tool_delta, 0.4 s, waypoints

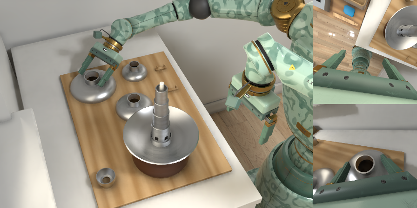R -228 983 1035, -55 52 -65, -76 2 65, 90. L 220 731 615, 0 100 0, -52 0 86, 110. Base. Camera 1045, 0 74 68, 100 0 0

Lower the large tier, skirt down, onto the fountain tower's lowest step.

R500500500500500500452 L500500500
